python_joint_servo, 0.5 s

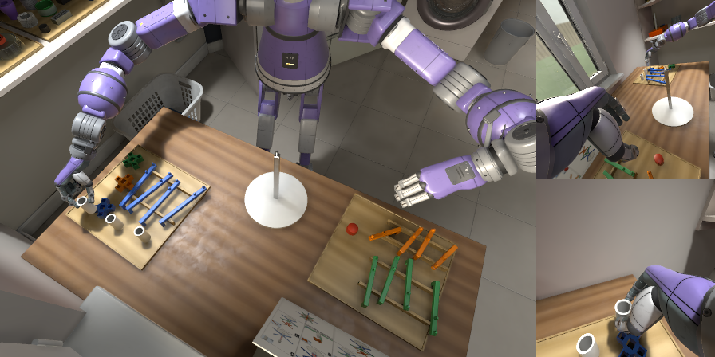R joints 41 68 -31 76 44 -35 85, 553 -545 113, 47 27 -84, 51 -86 1, 13, tips 15 27 124, 15 66 125, 6 45 63, -10 43 55. L joints 81 54 -30 71 104 -100 -42, 499 318 321, -16 -21 -97, -47 88 -11, 45, tips 15 -17 124, 21 -77 125, 4 -77 125, -12 -78 122. Torso joints 480. Base. Camera 871 60 918, -51 -8 -86, -15 99 -1
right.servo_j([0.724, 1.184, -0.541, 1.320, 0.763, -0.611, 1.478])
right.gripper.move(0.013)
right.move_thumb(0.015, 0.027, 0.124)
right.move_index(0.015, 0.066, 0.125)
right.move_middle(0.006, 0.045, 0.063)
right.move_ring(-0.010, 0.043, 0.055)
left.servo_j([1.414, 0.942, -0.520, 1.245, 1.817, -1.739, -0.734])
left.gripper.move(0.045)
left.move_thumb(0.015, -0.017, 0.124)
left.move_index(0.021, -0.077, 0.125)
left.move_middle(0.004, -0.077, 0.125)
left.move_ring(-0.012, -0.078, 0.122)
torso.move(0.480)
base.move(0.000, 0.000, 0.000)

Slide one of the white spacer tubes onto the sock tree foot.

right.servo_j([0.645, 1.274, -0.475, 1.814, 0.655, -0.846, 1.693])
right.gripper.move(0.000)
right.move_thumb(0.016, 0.042, 0.120)
right.move_index(0.017, 0.052, 0.121)
right.move_ring(-0.011, 0.044, 0.055)
left.servo_j([1.412, 0.942, -0.520, 1.246, 1.816, -1.738, -0.735])
left.move_thumb(0.015, -0.016, 0.124)
left.move_index(0.021, -0.076, 0.125)
left.move_ring(-0.012, -0.077, 0.122)
